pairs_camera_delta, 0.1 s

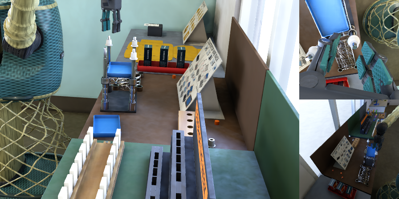R -177 -331 1913, -4 93 38, -85 -23 48, 45. Base. Camera 753, 5 -93 -38

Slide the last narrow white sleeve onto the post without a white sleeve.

position x=+31 y=+14 z=-27 rotation rx=-0.1 ry=+1.8 rz=+0.8 grip=+1 | base forward=+0 left=+0 turn_left=+0.0
